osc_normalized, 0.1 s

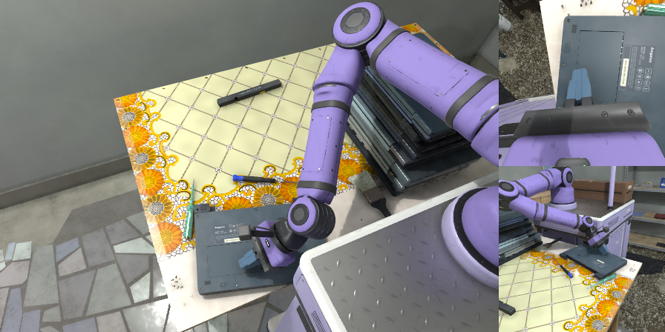R 420 358 49, 1 70 -72, 100 -3 -1, 0. Camera 214 471 798, 50 -24 -83, -39 -92 4

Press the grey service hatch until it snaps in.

[0.017, -0.004, 0.050, 0.000, 0.000, 0.000, 0.15]
